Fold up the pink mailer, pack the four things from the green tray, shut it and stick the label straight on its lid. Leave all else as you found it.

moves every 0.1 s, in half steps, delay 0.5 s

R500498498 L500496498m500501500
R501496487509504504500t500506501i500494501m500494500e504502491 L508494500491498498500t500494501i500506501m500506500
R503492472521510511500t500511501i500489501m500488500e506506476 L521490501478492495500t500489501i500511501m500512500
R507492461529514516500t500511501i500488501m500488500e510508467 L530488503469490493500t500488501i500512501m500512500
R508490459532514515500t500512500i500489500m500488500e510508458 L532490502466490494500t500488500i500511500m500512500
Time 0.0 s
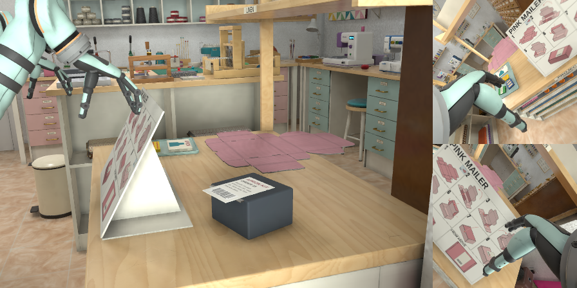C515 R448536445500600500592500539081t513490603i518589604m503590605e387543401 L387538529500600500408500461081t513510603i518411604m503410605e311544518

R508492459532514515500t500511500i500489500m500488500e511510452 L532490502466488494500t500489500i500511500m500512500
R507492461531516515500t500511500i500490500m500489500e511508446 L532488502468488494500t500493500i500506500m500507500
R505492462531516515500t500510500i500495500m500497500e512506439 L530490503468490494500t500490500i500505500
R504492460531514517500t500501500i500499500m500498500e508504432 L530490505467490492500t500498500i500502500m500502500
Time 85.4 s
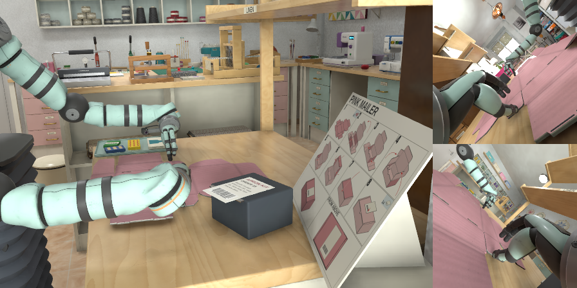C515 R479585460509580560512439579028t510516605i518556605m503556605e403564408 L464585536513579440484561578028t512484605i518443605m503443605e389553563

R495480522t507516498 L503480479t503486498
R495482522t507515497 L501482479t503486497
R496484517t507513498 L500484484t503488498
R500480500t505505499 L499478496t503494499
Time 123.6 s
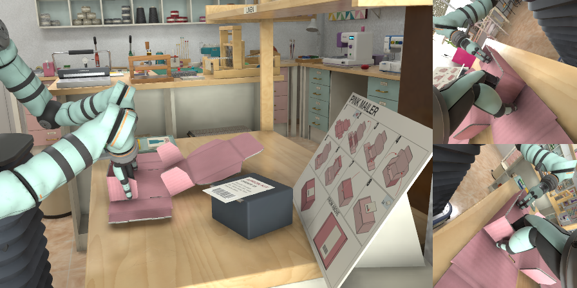C515 R448587467513599502482500598000t514535604i517544604m504544605e398564397 L439587519514599503482500598026t513480604i518442605m502442605e368560572

L500496500
Le500504494
L509492502
L526484506501500496500
R500502500 L540480511500500494500
L544480512500500494500
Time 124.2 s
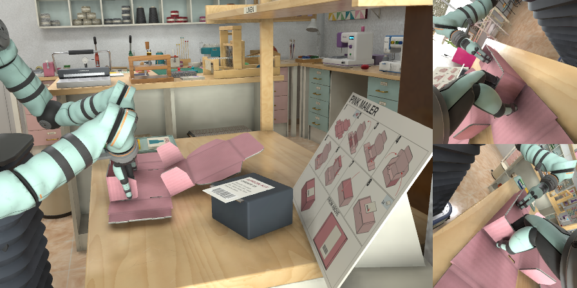C515 R448587467513599502482500598000t514535604i518544604m504544605e398564397 L439587519514599503482500598026t513480604i518441605m503441605e368560572

L544480512502500493500
L544478512502500493500
L544478512500500494500
L544480512500500494500e530488488
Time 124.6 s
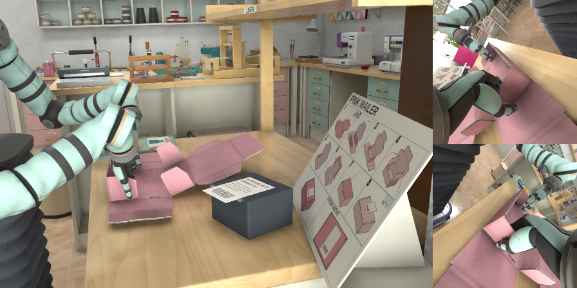C515 R448587467513599502482500598000t514535604i518544604m504544605e398564397 L443585520516599503482500598026t513480604i518441605m503441605e370559572

L533484510e524492488
L514490505501500498500
Ri498482491m501487492
hold
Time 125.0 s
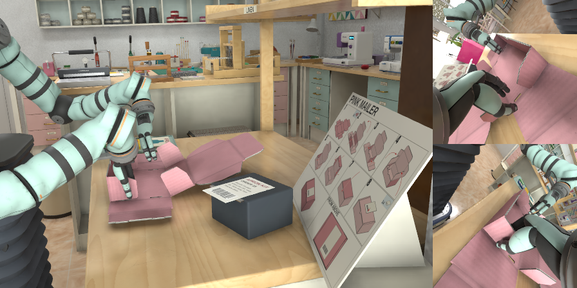C515 R448587467513599502482500598000t514535604i518544604m504544605e398564397 L453581523520598504483500598026t513480604i518441605m503441605e377556571

hold
Rm503489494 Lt500495500i500504500m500505500
hold
Lt500495500i500504500m500505500
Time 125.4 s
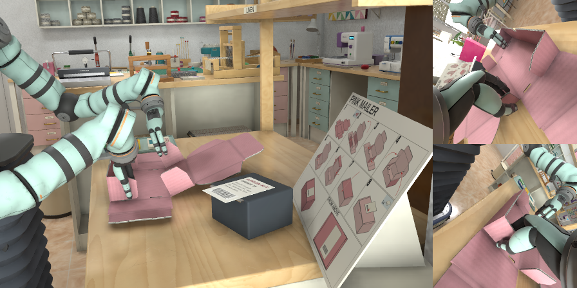C515 R448587467513599502482500598000t514535604i518544604m504544605e398564397 L459579525522597504483500599026t513480604i518441605m503441605e382554570

Lt500496500i500504500m500505500
Lt500496500i500504500m500505500
Lt500496500i500504500m500505500
Rt502531482m503488493 Lt499496500i500504500m500505500
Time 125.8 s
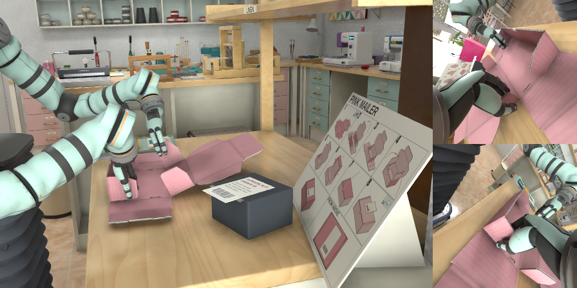C515 R448587467513599502482500598000t514535604i518544605m501544605e398564397 L459579525522597504483500598022t513478605i518443605m503443605e382554570

Lt499496500i500504500m500505500
Lt500495500i500504500m500506500
Rm500486492 Lt500495500i500505500m500505500
Lt500500499i500505500m500501499
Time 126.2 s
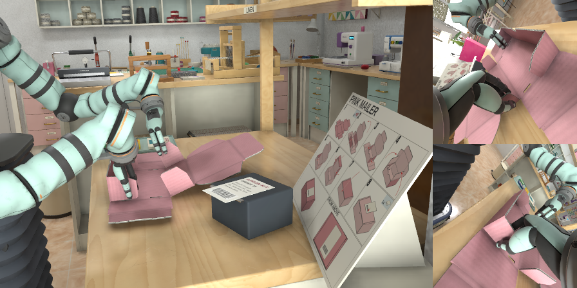C515 R448587467513599502482500598000t514535604i518544605m501544605e398564397 L459579525522597504483500598012t513473605i518448605m503450605e382554570

Lt500500499i500505500
Lt501486495i499507497m501507497
Rm502488493 Lt503473488i499513492m501511495
Lt505465481i498519488m501513494
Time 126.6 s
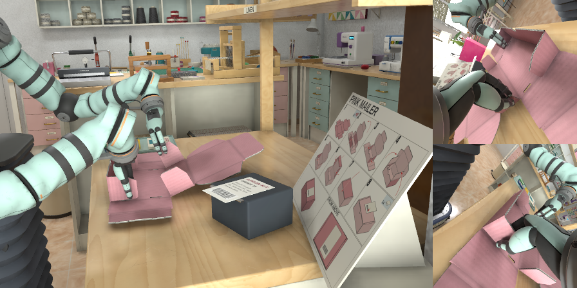C515 R448587467513599502482500598000t514535604i519544605m506544605e398564397 L459579525522597504483500598003t513469605i518453605m503455606e382554570

Lm501513493
L495500495502500491500i497518490
L484506487503500479500
L476512485505500472500
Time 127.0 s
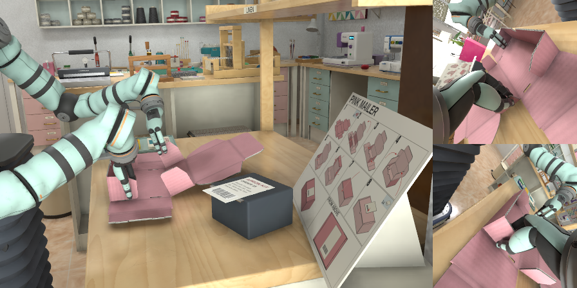C515 R448587467513599502482500598000t514535604i519544605m502544605e398564397 L459579525522597504483500598000t512468604i518457605m503456605e382554570

L472518486505500472500
L472522488504500476500
L473524492504500483500
L476528496503500487500
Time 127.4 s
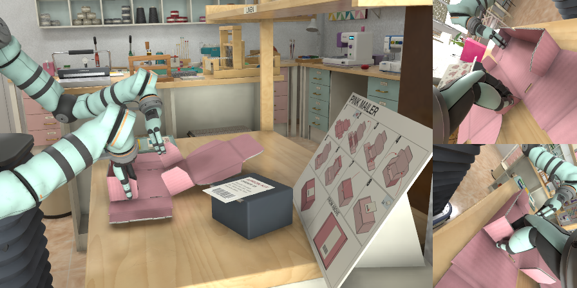C515 R448587467513599502482500598000t514535604i518544605m502544605e398564397 L459579524528596505483500598000t513466604i518457604m505456605e381555570

L479530497502500485500
Rt501531482m503487492 L481528499501500481500
L485522499497500478500e443520479
L489518499494500475500
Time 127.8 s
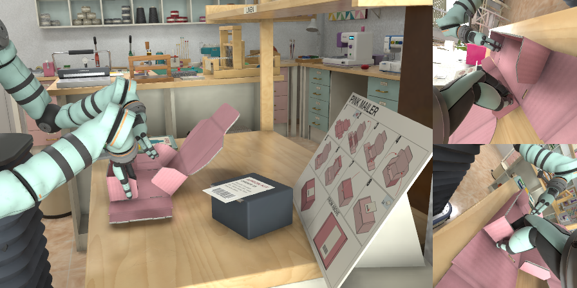C515 R448587467513599502482500598000t514535604i518544605m502544605e398564397 L453581521546588508483500598000t512466604i517456605m505456605e369562567

L494512500491500471500t507469483i499520489m499513493
L497508497494498475500
L500506490500498484500
L502506485504500491500
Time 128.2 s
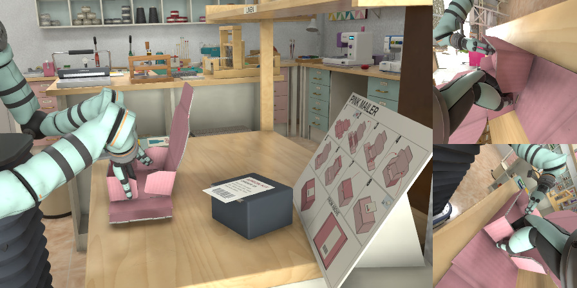C515 R448587467513599502482500598000t514535604i518544605m502544605e398564397 L450585521558581509483502598000t511466604i517456605m505456605e358566565

L504506483505500497500
L504506484
L501506489502500500500
hold
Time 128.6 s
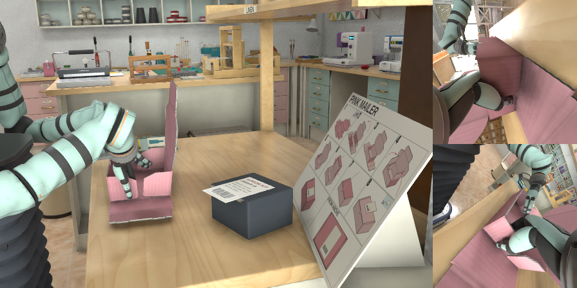C515 R448587467513599502482500598000t513535604i518544605m503544605e398564397 L449587520573568506483509598000t512465604i517456605m505456606e347569561

hold
Rt500524488i498486493m502490494
Rt500509497i499495498m501496498
Rt500499500i500501500m499500500 Lt506470483i498522487
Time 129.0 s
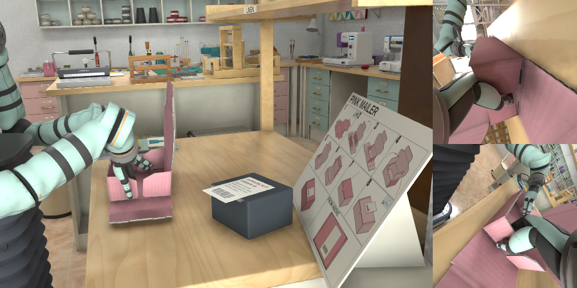C515 R448587467513599502482500598000t514535604i518544605m503544605e398564397 L450587517575566508483507598000t513465604i517455605m504457606e347570557

Rt500499500m497501500
Rt500499500i501502500m499502500
R498498500t500499500i501502500m499503500
Rt500495500i500506500m499507500
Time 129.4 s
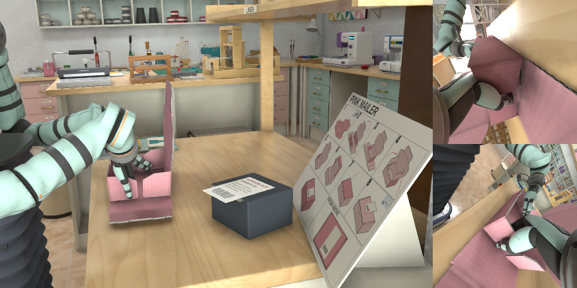C515 R448587467513599502482500598000t514534604i518544605m505544605e398564397 L450587517575566509482507598000t513465604i517455605m504457606e347570557

Rt499489499i500511500m500511500
Rt499491500i499509501m501509500
Ri499505500m501505500
Rt500498500
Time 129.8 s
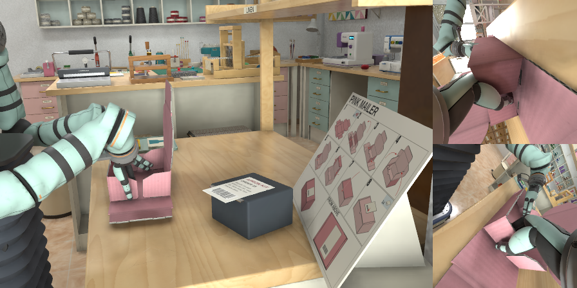C515 R448587467514599502482500598002t514532605i519546605m503546605e398564397 L450587517575566509482507598000t513465604i518455605m504457606e347570557

hold
hold
hold
R500496500
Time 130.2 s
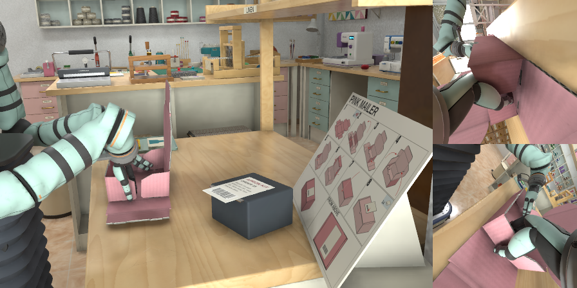C515 R448587467514599502482500598021t513523604i518556605m503556605e398564398 L450587517575566509483507598000t513465604i518455605m504457606e347570557

hold
R501490498502500500500
R509452496513500493500
R518416491524500488500
R521418478529500493500e505490478
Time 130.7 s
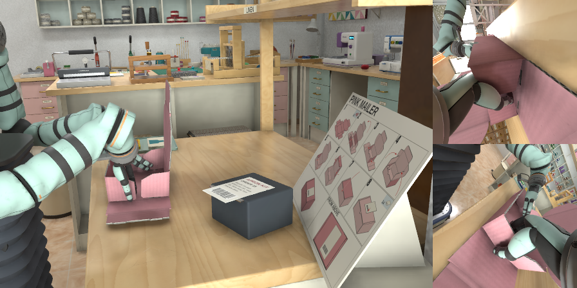C515 R448587467514599502482500598022t513522604i518556605m503557605e398564398 L450587517575566509483507598000t513465604i518455605m504457606e347570557

R520438464531500501500e497494478
R518462448531500509500e486494470
R519478434532500515500e482494467
R517486428535500516500
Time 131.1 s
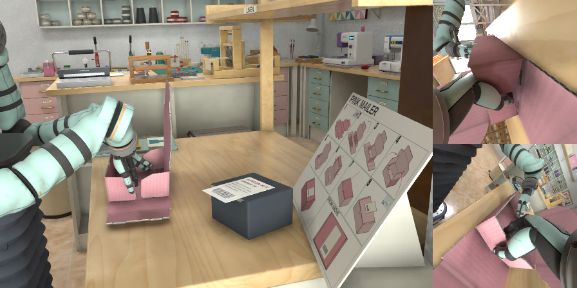C515 R450580467517598509482494598022t513522604i518556605m503557605e399563396 L450587517575566509483507598000t513465604i518455605m504457606e347570557

R515492428536498514500
R515510428536498512500
R515530426535500510500
R512544425535500508500
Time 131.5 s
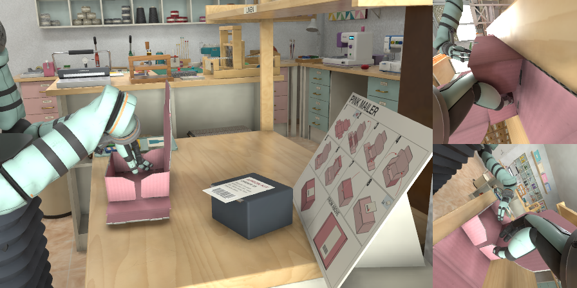C515 R454568459515594531482471594022t513522604i518556605m503557605e398561390 L450587517575566509483507598000t513465604i518455605m504457606e347570557

R512548431532500506500 Lt507471483m500513492
R506530459519500503500
R501510487
R498500500500500498500
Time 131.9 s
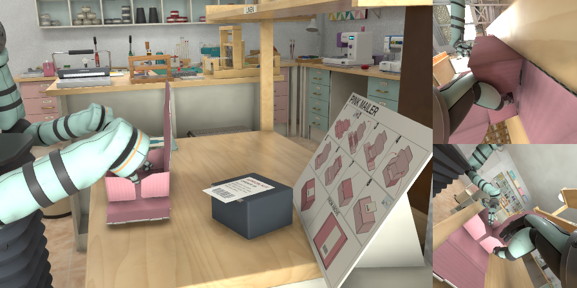C515 R458569443505582556486445582022t513522604i518556605m503557605e394560384 L450587517575566509483507598000t513465604i518455605m504457606e347570557

hold
hold
R500498500
hold
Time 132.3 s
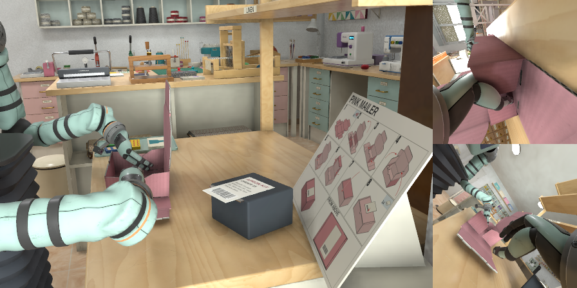C515 R460576432502570572488429569022t513522604i518556605m503557605e393560383 L450587516575566509483507598000t513465604i518455605m504457606e347570557

R496510501498502500500
R490532502e490514517
R489542505500502500500
R493538506 Lt506472484m501512493
R495526512
R495508520
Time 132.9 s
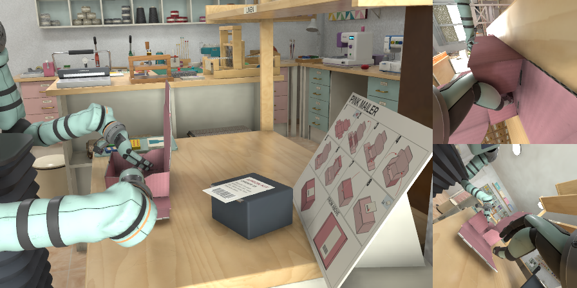C515 R460576432502570572488429570022t513522604i518556605m503557605e393560383 L450587517575566509483507598000t513465604i518455605m504457606e347570557

R496500524 Lm502510494
R496496524
R496482524
R496460524
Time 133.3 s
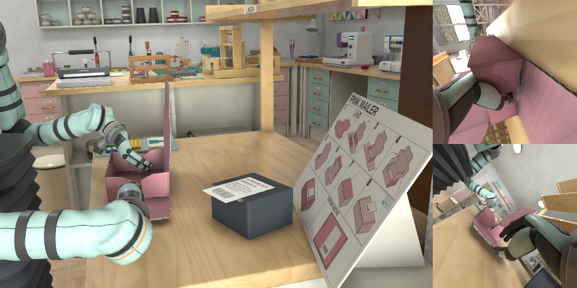C515 R459585433503570571489429570022t513522604i518556605m503557605e391563387 L450587517575566509483507598000t513465604i518455605m503457606e347570557

R494444524
R494442524
R495444528500500500500t500501500
R492446535498500500500t500502500
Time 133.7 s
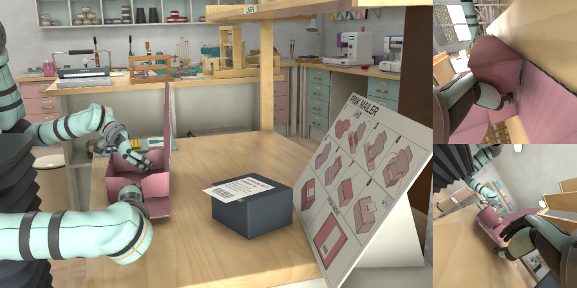C515 R458586438503570571489430570022t513522604i518556605m503557605e390564389 L450587517575566509483507598000t513465604i518455605m502457605e347570557

R492450541494500500500 Lt505472484i498523486
R493454545491500498500t500503500
R492460549491500498500e513502517
R491468556487500499500t500503500
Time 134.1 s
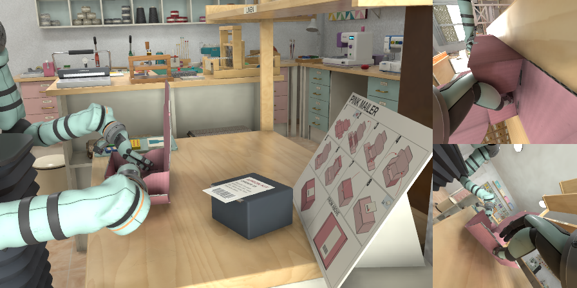C515 R457576443504571571489430571023t513521604i518556605m503557605e389564388 L450587517575566509483507598000t513465604i518455605m502457605e347570557

R490476560483500498500
R488480561481500497500t500503500
R488488561476500496500
R488496561472500495500e535494524
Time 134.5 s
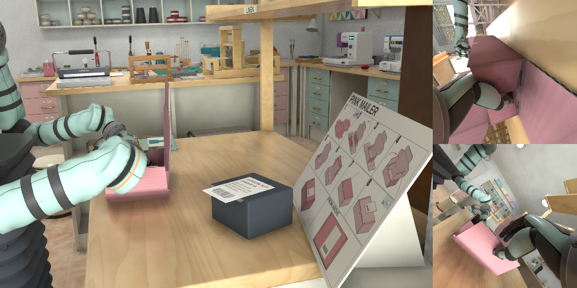C515 R455565451504574567489434574023t512521605i518556605m503557605e391564389 L450587517575566509483507598000t513465604i517455605m502457605e347570557

R490506558468500496500t501502499e538492528
R491514556464500495500e542486527 Lt505473485i498524486m503511494
R492524549464500495500t501500499e538484530
R490534544464500495500e534488531
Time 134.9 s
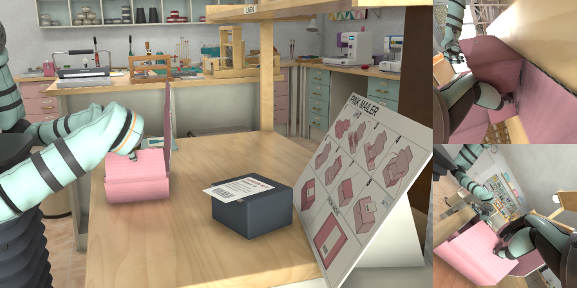C515 R453560464505582557488444582022t513522605i518556605m503557605e395563393 L450587517575566509483507598000t513465604i517455605m502457606e347570557

R493528531472500495500e525492525
R497512513
hold
R498500500500500500500
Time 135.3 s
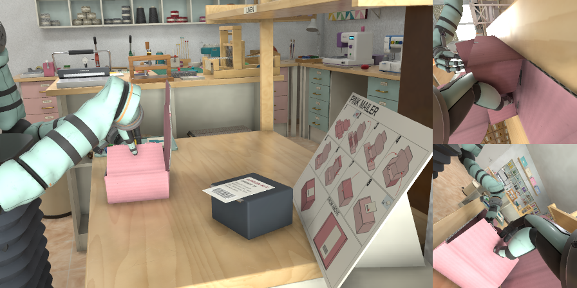C515 R451563476509593535486467593020t513524604i518556605m503557605e404561398 L450587517575566509483507598000t513465604i517455605m501457605e347570557

Rt500501500
hold
hold
R511464493517498504500t500494501i500507501m500506500
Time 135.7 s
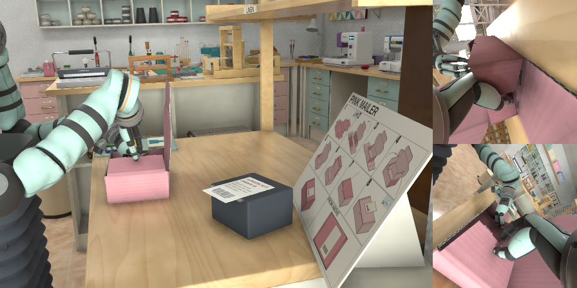C515 R450568482512598515485486598022t513522604i518556605m503557605e409559403 L450587517575566509483507598000t513465604i518455605m501457606e347570557

R522432482532496506500t501487501i500512501m500512500
R522430457535496508500t500483500i500513500m500513500
R519440434533498510500t500485499e486496460
R516456416532498511500t500490499e477500456 Lt504473485
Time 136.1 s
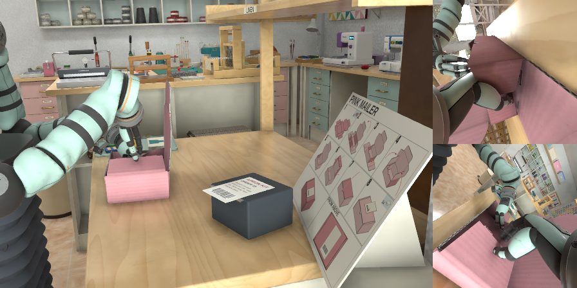C515 R450568482512598515485487598022t513522604i518556605m503557605e409559403 L450587517575566509483507598000t513465604i518455605m501457606e347570557

R516474407529498509500t500497499
R516492405527498510500t500503500
R516508405527496510500t500505500
R515524410529496509500e471504474
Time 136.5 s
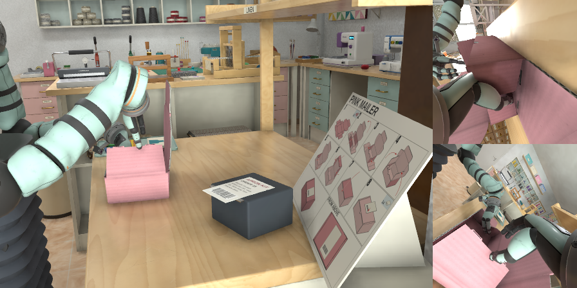C515 R454556476507593536484466593048t513508605i518568606m503568605e410557399 L450587517575566509483507598000t513465604i518455605m501457606e347570557

R512540417527496510500t500503500e476506487
R510562434525494510500 Lt504473486i498524485m503512493
R509572452521494511500
R504546474512496507500
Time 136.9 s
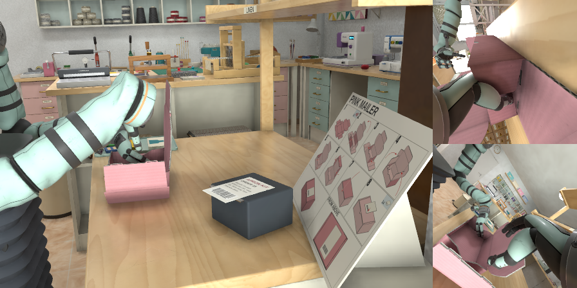C515 R458552457499583555486445582054t513504604i518570605m503571605e405557388 L450587517575566509483507598000t512465604i518455605m501457606e347570557

R500514492
Lm500513492
hold
R500496500500500500500
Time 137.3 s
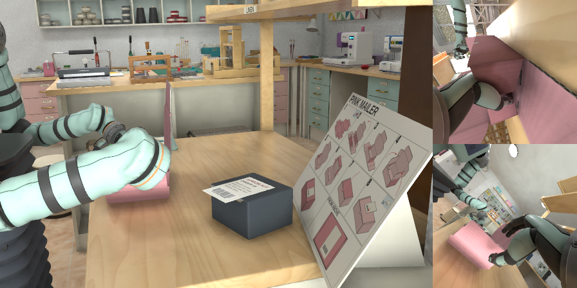C515 R460563441490570571488428569051t513508604i518570605m503571605e400558385 L450587517575566509483507598000t513465604i518455605m503457606e347570557

R499500502
R496520516
R495536528
R493536537
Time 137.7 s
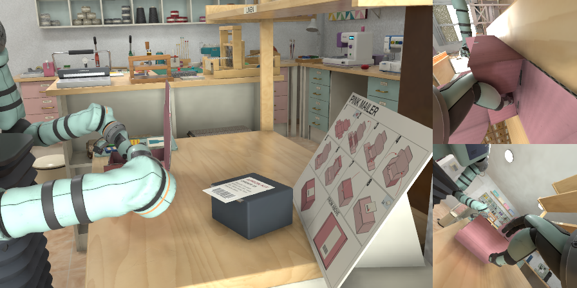C515 R461567439488567573489426566050t513508604i518570605m503571605e400558385 L450587517575566509483507598000t513465604i517455605m504457606e347570557

R490530544
R490520552
R489510556
R490502558498502499500
